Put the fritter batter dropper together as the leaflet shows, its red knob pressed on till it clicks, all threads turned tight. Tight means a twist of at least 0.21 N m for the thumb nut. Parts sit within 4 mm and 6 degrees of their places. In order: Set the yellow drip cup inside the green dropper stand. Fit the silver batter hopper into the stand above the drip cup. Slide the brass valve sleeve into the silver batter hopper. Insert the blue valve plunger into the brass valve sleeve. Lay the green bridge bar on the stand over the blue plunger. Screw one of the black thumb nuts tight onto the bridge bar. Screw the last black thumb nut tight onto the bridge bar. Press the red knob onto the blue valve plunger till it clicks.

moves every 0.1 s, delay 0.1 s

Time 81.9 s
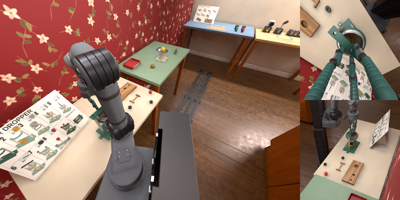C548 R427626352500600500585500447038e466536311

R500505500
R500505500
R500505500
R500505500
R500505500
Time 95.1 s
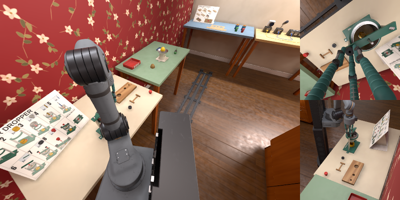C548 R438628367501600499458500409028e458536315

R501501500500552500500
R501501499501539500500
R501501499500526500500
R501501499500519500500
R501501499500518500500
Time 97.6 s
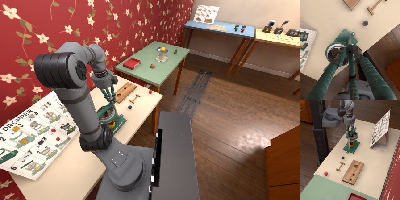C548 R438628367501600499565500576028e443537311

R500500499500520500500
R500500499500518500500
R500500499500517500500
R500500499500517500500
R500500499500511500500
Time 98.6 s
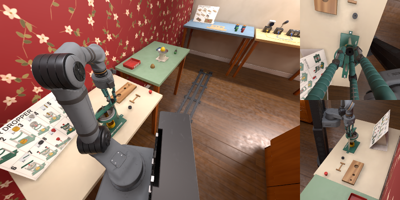C548 R438628367501600499593500535029e442537311

hold
R500500500500496500500
R500500500500478500500
R500500500500458500500
R500500501500448500500
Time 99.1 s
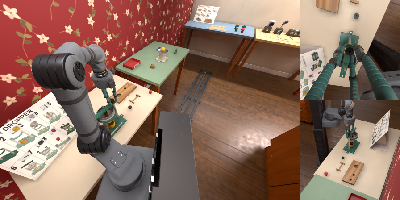C548 R438628366501600499588500548039e442537311

R500500501500446500500
R500500500500446500500e509498502
R500500500499446500500
R501500500499446500500
R500500500500446500500
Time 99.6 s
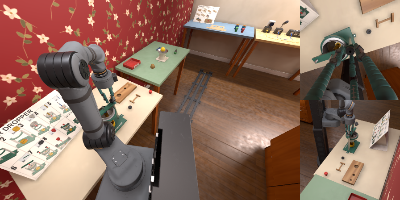C548 R438628367501600499507501600039e445537311

R499500500500446500500
R500500500499446500500
R500500500499447500500
R500500500499447500500
R500500500500446501500
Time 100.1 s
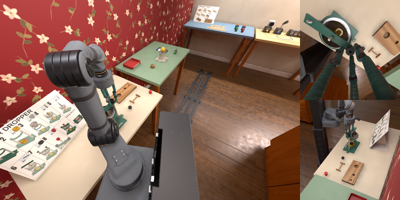C548 R438628366501600499419501559039e449536312

R500500500500446501500
R500500500499446500500
R500500500499446500500
R500500500500446500500
R500500500500447500500
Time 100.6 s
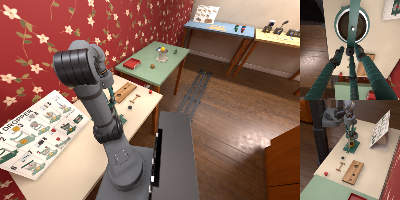C548 R438628367501600499407500463039e453536313

R500500500499447500500
R500500500499446500500
R500500500500446500500
R500500499500451500487
R500500500499477500500
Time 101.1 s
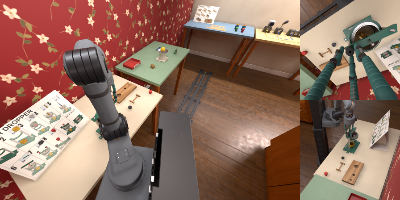C548 R438628366501600500482500402039e458536314

R500500501499507500500
R499500500500532500500
R500500499501546500500
R500500499500552500500
R500500499500553500500
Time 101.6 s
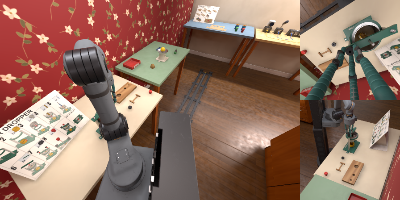C548 R438628367501600500465500406029e457536314

R500500499500553500500
R500500499500552500500
R500500499501552500500
R500500499501553500500
R500500499500553500500
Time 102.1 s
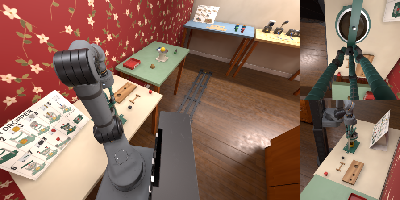C548 R438628367501600499403501477029e452536313

R500500499500552500500
R500500499501552500500
R500500499501552500500
R500500499500552500500
R500500499500552500500
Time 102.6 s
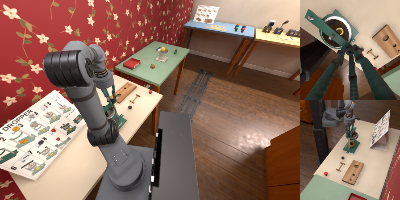C548 R438628367501600499427501568028e448536312

R500500499501552500500
R500500500501552500500
R500500500500553500500
R500499500500552500500
R501499500501552500500
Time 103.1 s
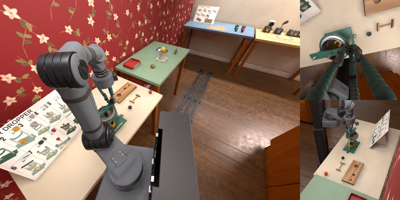C548 R438628367501600499516501599028e444537311

R501499500501552500500
R501499500500552500500
R501499500500552500500
R501499499500553500500
R501499499500549500500
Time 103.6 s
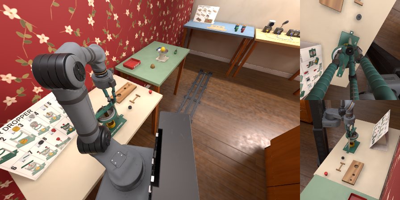C548 R438628366500600499591500543029e442537310

R501499499500530499500
R501499499500511499500
hold
R501499499500500500500
hold
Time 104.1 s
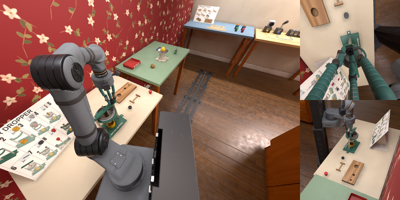C548 R438628366500600499600499496028e441538310

hold
R501500499500499500510
R501500499500496500500
R501500500500477500500
R500500501500457500500
R500500500500448500500e507498501
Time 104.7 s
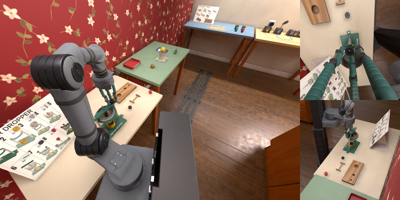C548 R438628367500600499599500510039e441538311

R500500499500446500500
R500500500500446500500
R500500500499446500500
R500500500499447500500
R500500501500447500500
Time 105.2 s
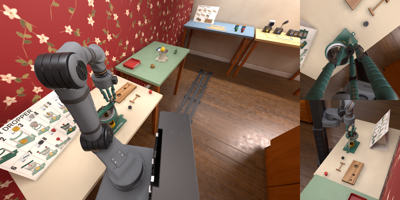C548 R438628366501600499546500589039e444537311

R500500500500446500500
R500500500500446500500
R500500500500447500500
R500500500499447500500
R500500500499446500500
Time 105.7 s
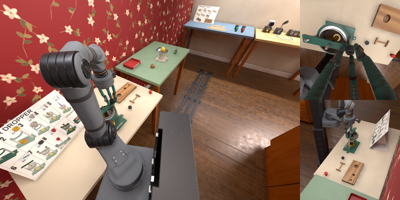C548 R438628367501600500450501586039e447536311

R500500500499446500500
R500500500500447500500e512499503
R500500500500447500500
R500500500499446500500
R499500500499446500500
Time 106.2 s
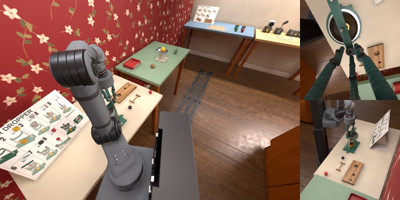C548 R438628366501600500400501504039e452536312

R499500500499446500500
R500500500499447501500
R500500500499447501500
R500500500500446500500
R500500500500446500500
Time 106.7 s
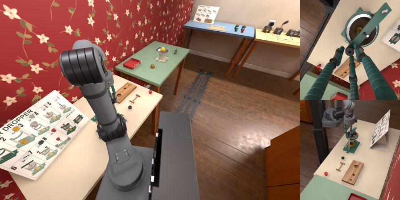C548 R438628367501600499443500418039e457536314

R500500500500452500487
R500500500499477500500
R500500500500507500500
R500501500500532500500
R500500499500546500500
